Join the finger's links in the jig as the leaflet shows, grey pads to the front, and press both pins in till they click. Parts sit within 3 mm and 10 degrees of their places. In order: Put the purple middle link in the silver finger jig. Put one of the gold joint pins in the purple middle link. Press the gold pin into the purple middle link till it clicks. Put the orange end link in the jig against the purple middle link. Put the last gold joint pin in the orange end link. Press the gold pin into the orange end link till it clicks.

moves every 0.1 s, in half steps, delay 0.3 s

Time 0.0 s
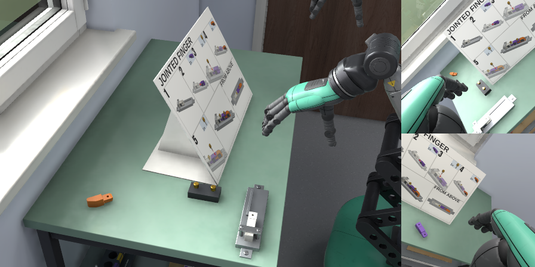C537 R588620529501600500409501542096t515488623i521606624m504606625r487607622l472604602e622593600 L550633429499600500591501458096t515512623i521394624m504394625r487393622l472396602e621651405

hold
R502494500e504490500 L502494500
R502480500e514464501 L502480500e494490506
R504462498500500502500e524438501 L504462500500500502500e490476508
R506450498e528430499 L504450500e490464506
R504444498e526432499 L502446500e490456504
R500450500500500500500e524438499 L500450500e494456502
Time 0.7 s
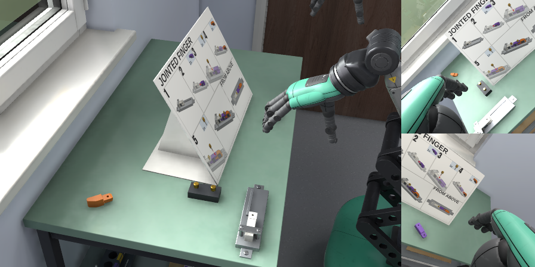C537 R588617529501600500409501542096t515488623i521606624m504606625r487607622l472604602e623589600 L550630429499600500591501458096t515512623i521394624m504394625r487393622l472396602e620650405

R498460502e520446499 L498460500e500460502
R498462502e518450499 L498462500e502462502
R498462500e518452497 L500462500e502462502
R500464500e516454497 L500464502e502464504
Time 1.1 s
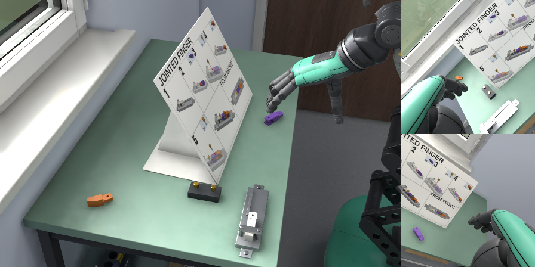C537 R589606529500600500409500542096t515488623i521606624m504606625r487607622l472604602e629574600 L551619428498600500591501458096t515512623i521394624m504394625r487393622l472396602e618641406

R500466500e516454499 L500466502e500464506
R498472502e514456499 L498470502e502468508
R498486502500500498500e510470502 L498484502500500498500e502480508
L498498500e500494506
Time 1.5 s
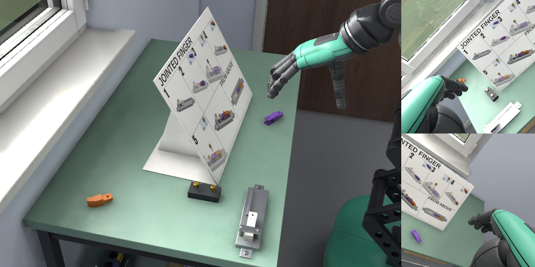C537 R588597529500600500409500542096t515488623i521606624m504606625r487607622l472604602e633564600 L551611428499600500591501458096t515512623i521394624m504394625r487393622l472396602e618632406

R498502500
R498500500
hold
hold
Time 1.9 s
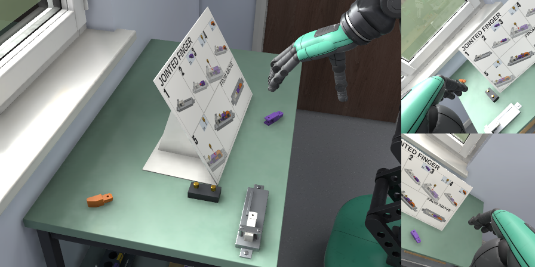C537 R588595529501600500409501542096t515488623i521606624m504606625r487607622l472604602e635557600 L551608429500600500591500458096t515512623i521394624m504394625r487393622l472396602e619628408

L502496500 B499502498
B498507491
B497514483
B495521475
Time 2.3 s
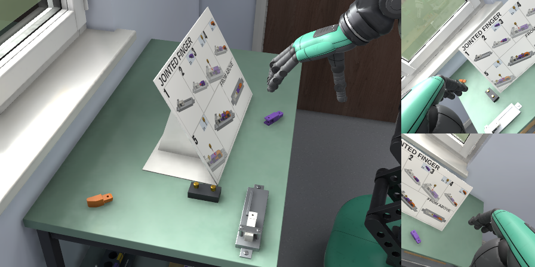C537 R588595529501600500409501542096t515488623i521606624m504606625r487607622l472604602e635558600 L550608429500600500591500458096t515512623i521394624m504394625r487393622l472396602e618628408

B493527467
B492533460
B492537454
B491541449
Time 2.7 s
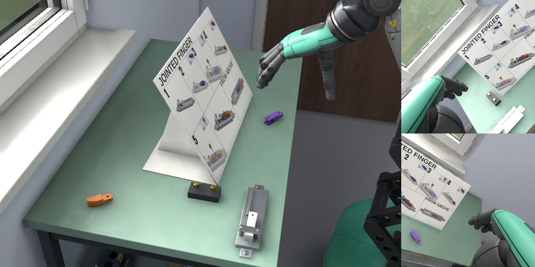C537 R588595528501600500412501547096t515488623i521606624m504606625r487607622l472604602e638558596 L544608430499600500588500453096t515512623i521394624m504394625r487393622l472396602e613628405

B491544446
B490545445
B490545444
B490545445
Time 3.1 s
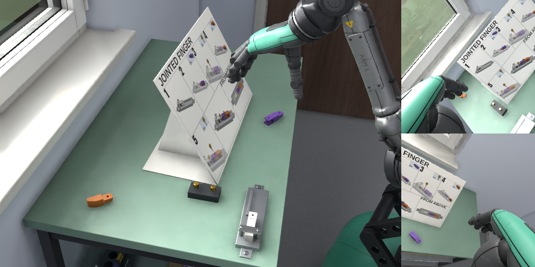C537 R588595523501600500420501560096t515488623i521606624m504606625r487607622l472604602e647558585 L531608433499600500580500440096t515512623i521394624m504394625r487393622l472396602e596628399

B491543448
B491539453
B492534458
B493529464
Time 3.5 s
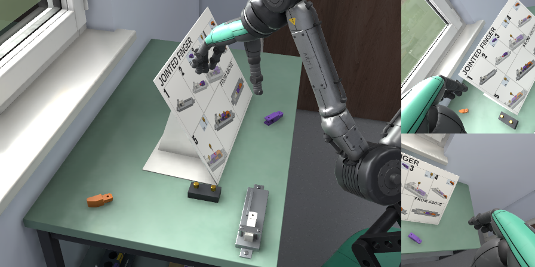C537 R586595518501600500431501572096t515488623i521606624m504606625r487607622l472604602e655558569 L515608438499600500569500428096t515512623i521394624m504394625r487393622l472396602e574628395

B495524471
B496517479
B497509488
hold
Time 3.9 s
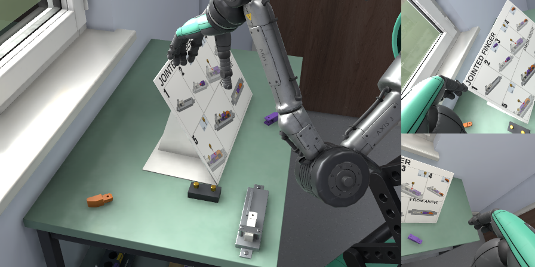C537 R585595515501600500440501580096t515488623i521606624m504606625r487607622l472604602e660558556 L504608444500600500560500420096t515512623i521394624m504394625r487393622l472396602e556628394

hold
hold
hold
hold
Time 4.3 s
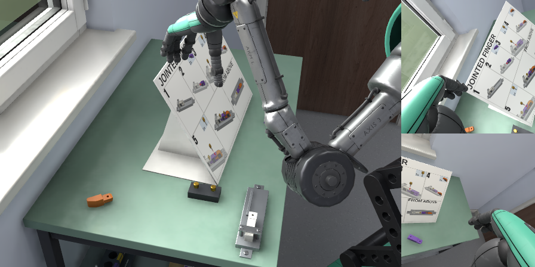C537 R584595514501600500442501582096t515488623i521606624m504606625r487607622l472604602e661558552 L502608446500600500558500418096t515512623i521394624m504394625r487393622l472396602e551628394

hold
hold
hold
hold
